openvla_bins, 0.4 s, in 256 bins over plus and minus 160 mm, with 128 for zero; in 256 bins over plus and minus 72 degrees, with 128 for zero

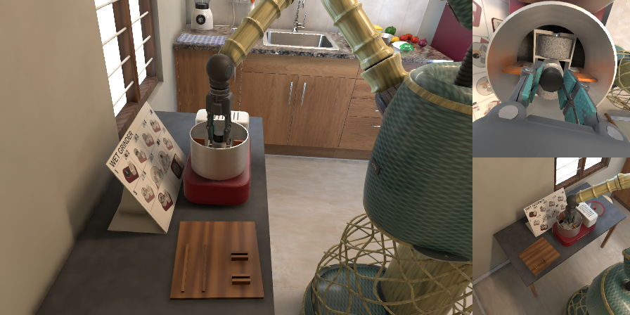R -59 -84 1134, -4 82 57, 98 15 -15, 39. Base. Camera 803, 5 -83 -56

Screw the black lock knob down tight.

128 129 126 129 90 102 114 128 128 128
